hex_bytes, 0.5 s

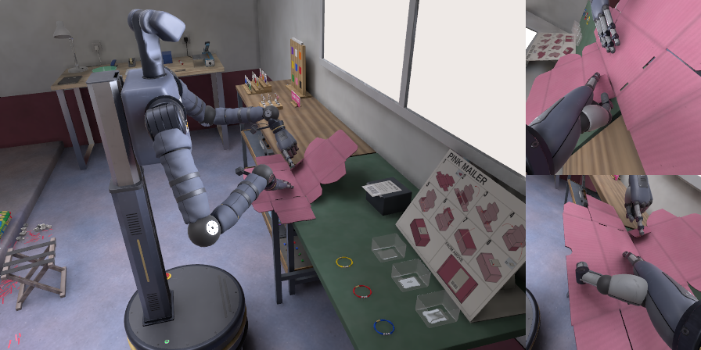R -15 839 1338, -5 99 11, 45 -8 89, 92, tips 93 42 85, 27 144 97, 3 155 100, -18 146 96, -40 124 84. L 73 802 1612, 30 95 11, -27 -3 96, 0, tips 25 -84 87, 25 -152 85, 5 -40 64, -9 -38 58, -21 -38 54. Base. Camera 1601, -3 47 88, 100 6 0

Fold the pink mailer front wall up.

84F94F49A8367795F413680080080080080080086287879E805806807800800800A55A9C7238AAA04783FFF80080080083787E8BA800800800800800800800800800800800800
